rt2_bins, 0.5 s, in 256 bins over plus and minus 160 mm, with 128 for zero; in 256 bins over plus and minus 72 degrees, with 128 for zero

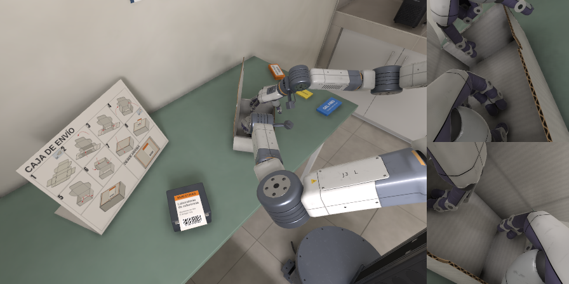R 628 -4 58, 9 -26 -96, 84 54 -7, 96, tips 15 -12 123, 24 106 124, 2 107 126, -10 40 67, -21 39 59. L 582 121 16, 5 -4 -100, -74 67 -6, 16, tips 13 -38 121, 24 -69 125, 6 -68 125, -10 -40 67, -21 -39 59. Base. Camera 184 711 764, 49 -45 -75, -68 -73 0

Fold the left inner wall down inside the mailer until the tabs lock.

0 131 129 126 128 129 128 0 128 128 128 128 128 128 131 127 127 128 128 128 128 128 128 128 128 128 128 128 128 148 130 140 129 128 128 128 129 127 128 128 128 128 128 128 128 128 128 128
